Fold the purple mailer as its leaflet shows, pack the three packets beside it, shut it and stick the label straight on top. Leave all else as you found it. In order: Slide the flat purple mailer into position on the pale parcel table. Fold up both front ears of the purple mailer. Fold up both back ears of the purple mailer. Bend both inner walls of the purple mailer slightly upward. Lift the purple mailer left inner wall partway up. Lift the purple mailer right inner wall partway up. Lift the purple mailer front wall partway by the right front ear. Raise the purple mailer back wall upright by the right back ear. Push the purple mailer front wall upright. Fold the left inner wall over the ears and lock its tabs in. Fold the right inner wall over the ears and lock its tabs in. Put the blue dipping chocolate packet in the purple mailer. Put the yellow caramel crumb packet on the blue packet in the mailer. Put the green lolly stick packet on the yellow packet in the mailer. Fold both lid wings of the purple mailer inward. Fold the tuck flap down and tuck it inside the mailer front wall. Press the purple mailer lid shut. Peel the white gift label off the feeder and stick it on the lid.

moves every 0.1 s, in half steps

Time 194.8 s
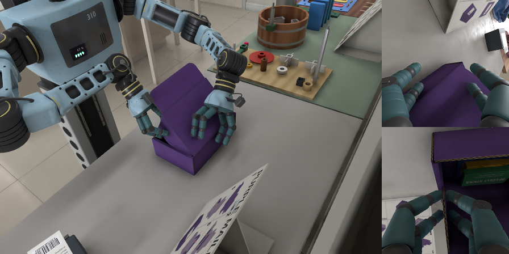C543 R468642399552578465563493578004t519488630i519508631m481510630r481490630e391593360 L501647396467570437425439473075t519546631i519454631m481454631r481547631e494612503

Rt500477501i500524500m500524500r500477501
Rt500470501i500530501m500531501r500470501
Rt500479500i500523500m500523500r500477500 Lr500498500
Rt500491500m500513500
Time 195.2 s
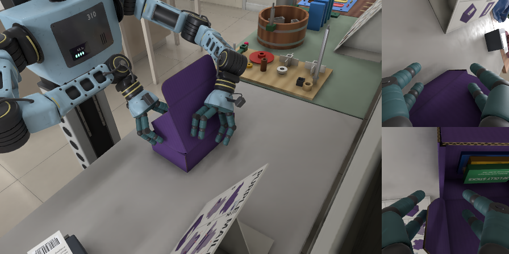C543 R468642399552578465562493578061t519460631i519537631m481538631r481463631e391593360 L501646396466570437425439473075t519546631i519454631m481454631r481547631e494612503

Rt500498500
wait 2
Ri500501500r500499500
R498498502
R494496504500500502500
R488490510498500504500
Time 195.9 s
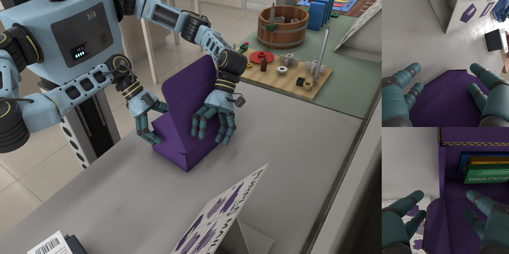C543 R468642399551578465562493578066t519459631i519541631m481541631r481459631e391593360 L501646396467570437425439473075t519546631i519454631m481454631r481546631e494612503

R478484518498498506500 Lr500498499
R466474526496496508500
R456470532502496516500 Lr500500499
R448470538514494530500 Lr500501501
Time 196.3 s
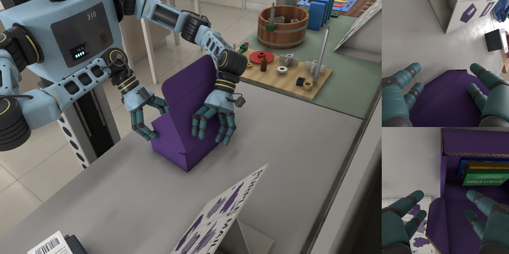C543 R464639403549580465561497579066t519459631i519541631m481541631r481459631e392591361 L501647396466570437425439473075t519546631i519454631m481454631r481545630e494612503

R448474532520494538500 Lr500501501
R454482518520494536500
R460488496516492526500
R462494466510486516500
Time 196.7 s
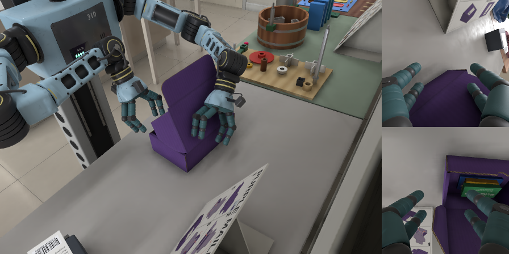C543 R456636406534591475559500581066t519459631i519541631m481541631r481459631e391589360 L501647397466570437425439473075t519546631i519454631m481454631r481546631e494612503

R458490442506484508500
R453480422506484504500
R455454418510494506500
R467416432516506512500e430460487 Le500498496
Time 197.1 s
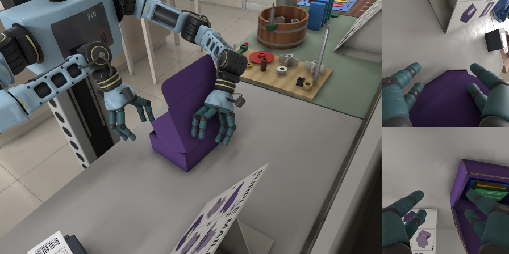C543 R450634398532593481553499585066t519459631i519541631m481541631r481459631e375588355 L501647396466570437425439473075t519546631i519454631m481454631r481546631e494612503

R492382458520514518500e488448498
R524358488522512524500e550440510
R550368520520508526500e596440523
R566402545516504526500
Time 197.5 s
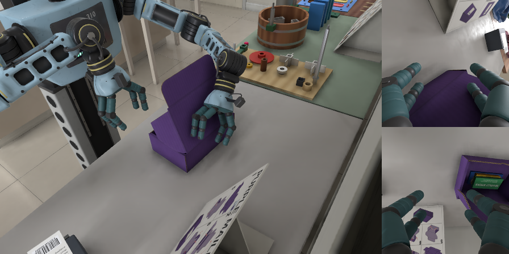C543 R451614391521597491558495581066t519459631i519541631m481541631r481459631e377580356 L501647396467570437425440473075t519546631i519454631m481454631r481546631e494612503

R579442571510502522500
R589472597506500518500
R593490613502500514500e635458579
R589500615500500512500e619456585
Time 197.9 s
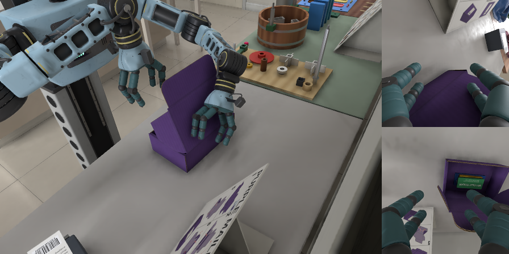C543 R462607401510599496559497581066t519459631i519541631m481541631r481459631e398574365 L501647396467570437425440473075t519546631i519454631m481454631r481546631e494612503

R579508605
R565518589
R549522570
R528518544
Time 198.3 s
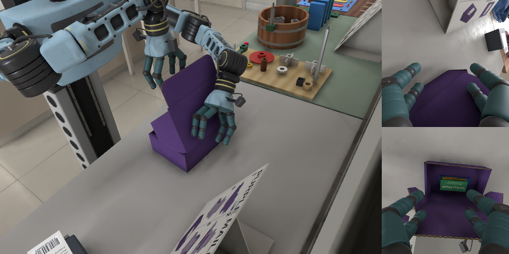C543 R474608418505600496559500581066t519459631i519541631m481541631r481459631e412570376 L501647397466570437425439473075t519546631i519454631m481454631r481546631e494612504

hold
hold
hold
hold
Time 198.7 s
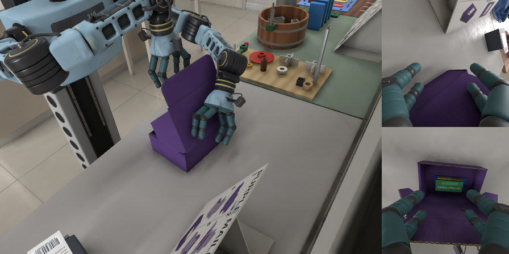C543 R477610421506600496559500581066t519459631i519541631m481541631r481459631e414570378 L501646397466570437425439473075t519546631i519454631m481454631r481546631e494612504

Rt500511500i500489500m500489500r500511500 L522490508t500490500i500510500m500510500r500490500
Rt500512500i500488500m500488500r500513500 L546480518502496502500t500489500i500511500m500512500r500489500
Rt500512500i500488500m500488500r500512500 L570470535514476512500t500489500i500511500m500511500r500489500
Rt500504500i500496500m500495500r500504500 L582466553526452522500t500488500i500512500m500512500r500489500
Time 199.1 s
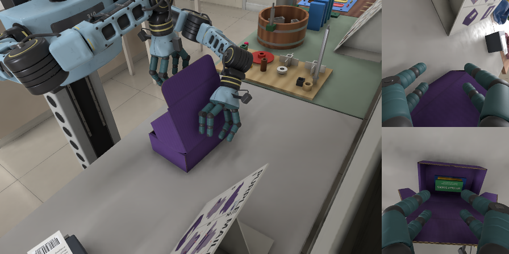C543 R477610421506600496559500581044t519470631i519530631m481531631r481470631e414570378 L507644399467570437427439470056t519536631i519464631m481464631r481536632e495610504

Rt500508498i500487497m500487497r500512497 L593464573536432532500t500488500i500512500m500512500r500488500
Rt500505500i500495500m500495500r500504500 L597462587542424536500t500497499i500505499m500505499r500495499
Ri500496500m500496500r500504500 L597460591544420538500t500487496i500520494m500520494r500480494
Rt500509498i500486496m500485496r500514497 L593458591544418536500t500496499i500506499m500506499r500494499
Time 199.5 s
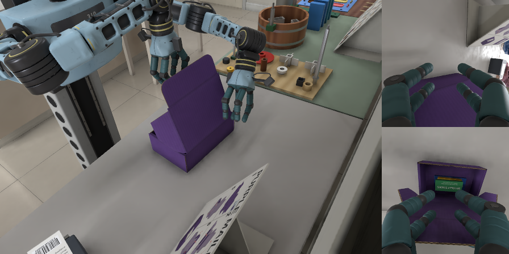C543 R477610422506600496559500581031t519476630i519523630m481523630r481477630e414570378 L521640409476577441452437438037t519527631i519473631m481474631r481527631e498604510

Rt500501500i500499500m500499500r500500501 L579456589542408532500t500486497i500519494m500519494r500480494
Rt500498501i500503501m500503501r500498501 L565452589542398526500t500503502i500495502m500495502r500504502
L545448594544388520500
R494500498498498500500 L529444600544382516500r500510503
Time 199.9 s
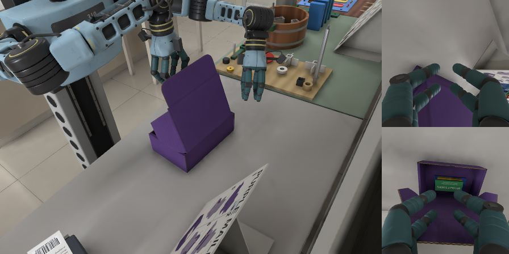C543 R477610422506600496559500581028t519477631i519522631m481521631r481478631e414570378 L535632426492588453509454412023t519520631i519482630m481482629r481518630e500597517

R476502488494488498500 L511442602544378514500
R458506476486476496500 L495444600544378514500
R442508456480466494500 L473450590538378516500
R438512440478458492500 L451456580526378518500
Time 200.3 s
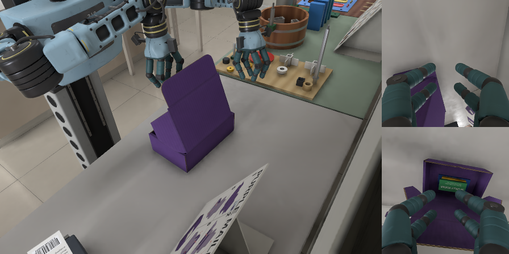C543 R473611419509599491551504586030t519477631i519523631m481523631r481478631e410570374 L536624442508596475567476430029t519523631i519477631m481478631r481523631e501590524

R441516426476456492500 L421462579506378522500
R449520420476454492500e428504447 L393468577486378522500
R461524424476458494500 L383476565474378522500
R471528432478464494500 L384482539470378518500
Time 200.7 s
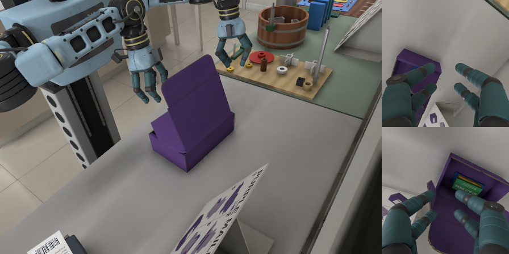C543 R465614406517597481529513595030t519477631i519523631m481523631r481478631e399571366 L523618454513597479598485488029t519523631i519477631m481478631r481523631e499589536

R486532442486476496500 L390490489476378512500
R496538450 L398498445486384508500
R500530466 L421514425494414504500
R500518480 L449526430498448502500
